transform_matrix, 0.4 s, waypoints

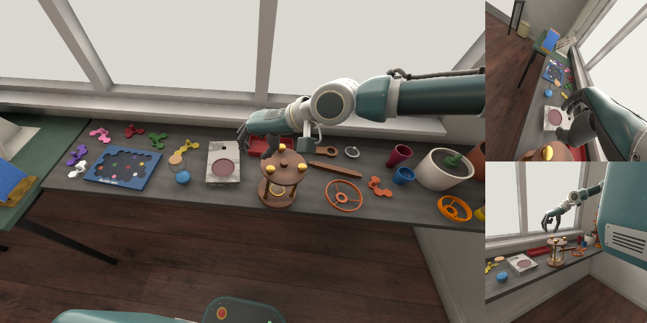R 459 39 271, 2 16 -99, 23 96 15, 34, tips 15 22 124, 24 71 125, 6 71 125, -10 41 66, -21 39 60. Base. Camera 127 10 669, 59 11 -80, 18 -98 0
matrix: -0.973 0.232 0.016 0.459 0.232 0.960 0.155 0.039 0.021 0.155 -0.988 0.271; gripper: 0.034; thumb: 0.015 0.022 0.124; index: 0.024 0.071 0.125; middle: 0.006 0.071 0.125; ring: -0.010 0.041 0.066; little: -0.021 0.039 0.060
base: 0.000 0.000 0.000

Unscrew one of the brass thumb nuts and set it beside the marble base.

matrix: -0.940 0.342 0.018 0.474 0.342 0.940 0.009 -0.007 -0.014 0.015 -1.000 0.281; thumb: 0.015 0.023 0.124; index: 0.024 0.072 0.125; middle: 0.006 0.072 0.125
